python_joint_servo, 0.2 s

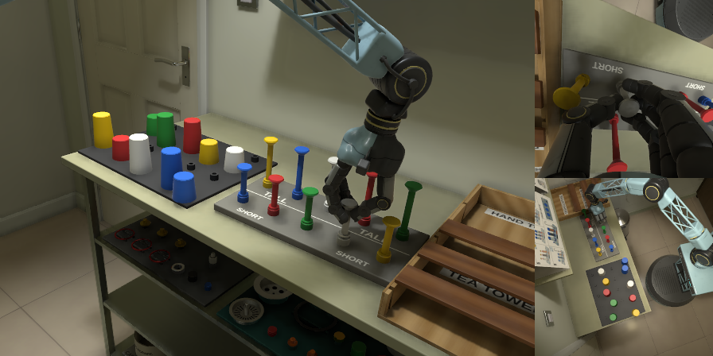R joints 55 61 24 66 -18 64 -142, 674 -538 104, -4 15 -99, -33 93 15, 10, tips 0 -12 174, 30 6 174, 0 21 178, -30 6 174. Torso joints 609. Camera -3 -940 540, 65 61 -44, 70 -71 6
arm.servo_j([0.964, 1.071, 0.423, 1.154, -0.319, 1.113, -2.471])
arm.gripper.move(0.010)
arm.move_thumb(0.000, -0.012, 0.174)
arm.move_index(0.030, 0.006, 0.174)
arm.move_middle(0.000, 0.021, 0.178)
arm.move_ring(-0.030, 0.006, 0.174)
torso.move(0.609)

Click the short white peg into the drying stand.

arm.servo_j([0.962, 1.071, 0.421, 1.159, -0.321, 1.106, -2.468])
arm.move_thumb(0.000, -0.012, 0.173)
arm.move_index(0.030, 0.007, 0.174)
arm.move_middle(0.000, 0.020, 0.179)
arm.move_ring(-0.030, 0.007, 0.174)
